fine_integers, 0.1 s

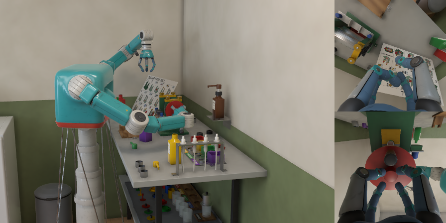R 497 62 145, -26 97 0, -68 -18 71, 31, tips 0 -21 122, 24 0 123, 0 23 122, -21 0 122. L 309 348 345, -1 0 -100, -100 -9 1, 33, tips 0 22 123, -15 0 95, 0 -24 123, -29 0 123. Base. Camera 512 -2303 646, -3 98 -21, 100 3 0
49676,6226,14495,-9936,17233,19263,3118,0,-2126,12151,2408,0,12284,0,2332,12208,-2135,0,12210,30859,34831,34500,23190,-21162,-87,3282,0,2174,12327,-1500,0,9514,0,-2448,12328,-2871,0,12338,0,0,0

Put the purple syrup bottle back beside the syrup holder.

50086,4672,14450,-9923,17237,19271,3506,0,-2426,12251,2506,0,12283,0,2532,12308,-2489,0,12310,30879,34798,34507,23191,-21161,-95,3248,0,2168,12328,-1525,0,9483,0,-2478,12337,-2842,0,12330,11,1,5
